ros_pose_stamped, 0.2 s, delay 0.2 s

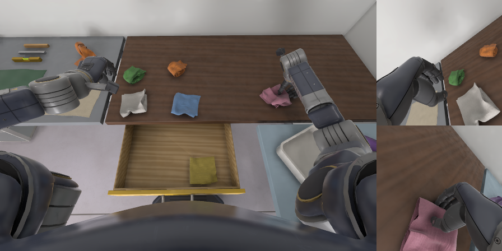R 580 -468 817, -1 5 -100, 21 -98 -5, 28, tips 15 26 124, 21 68 125, 4 69 125, -12 68 122, -27 72 109. L 489 270 1002, 39 1 -92, -92 -1 -39, 24, tips 15 -27 124, 21 -66 125, 4 -67 125, -12 -67 121, -27 -68 109. Base. Head 0 63. Camera 96 0 1413, 45 0 -89, 0 -100 0
right_pose: {position: {x: 0.5796, y: -0.4679, z: 0.8171}, orientation: {x: -0.994, y: -0.104, z: 0.001, w: 0.024}}
right_gripper: {position: 0.0276}
right_thumb: {thumb_x: 0.0152, thumb_y: 0.0256, thumb_z: 0.1244}
right_index: {index_x: 0.0207, index_y: 0.0677, index_z: 0.1254}
right_middle: {middle_x: 0.0039, middle_y: 0.0687, middle_z: 0.1250}
right_ring: {ring_x: -0.0123, ring_y: 0.0679, ring_z: 0.1219}
right_little: {little_x: -0.0274, little_y: 0.0716, little_z: 0.1095}
left_pose: {position: {x: 0.4891, y: 0.2700, z: 1.0021}, orientation: {x: -0.696, y: 0.689, z: -0.140, w: 0.142}}
left_gripper: {position: 0.0243}
left_thumb: {thumb_x: 0.0148, thumb_y: -0.0269, thumb_z: 0.1243}
left_index: {index_x: 0.0213, index_y: -0.0659, index_z: 0.1254}
left_middle: {middle_x: 0.0040, middle_y: -0.0665, middle_z: 0.1250}
left_ring: {ring_x: -0.0123, ring_y: -0.0670, ring_z: 0.1214}
left_little: {little_x: -0.0272, little_y: -0.0684, little_z: 0.1087}
base: {forward: 0.0000, left: 0.0000, turn_left: 0.000}
head: {pan: 0.001, tilt: 1.101}

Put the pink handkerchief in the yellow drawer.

right_pose: {position: {x: 0.5796, y: -0.4679, z: 0.8143}, orientation: {x: -0.994, y: -0.104, z: 0.001, w: 0.023}}
right_gripper: {position: 0.0139}
right_thumb: {thumb_x: 0.0152, thumb_y: 0.0322, thumb_z: 0.1245}
right_index: {index_x: 0.0207, index_y: 0.0589, index_z: 0.1255}
right_middle: {middle_x: 0.0039, middle_y: 0.0620, middle_z: 0.1250}
right_ring: {ring_x: -0.0123, ring_y: 0.0579, ring_z: 0.1219}
right_little: {little_x: -0.0275, little_y: 0.0633, little_z: 0.1095}
left_gripper: {position: 0.0238}
left_thumb: {thumb_x: 0.0148, thumb_y: -0.0262, thumb_z: 0.1240}
left_ring: {ring_x: -0.0122, ring_y: -0.0666, ring_z: 0.1213}
left_little: {little_x: -0.0273, little_y: -0.0684, little_z: 0.1087}
base: {forward: -0.0002, left: 0.0000, turn_left: 0.000}
head: {pan: 0.000, tilt: 1.101}
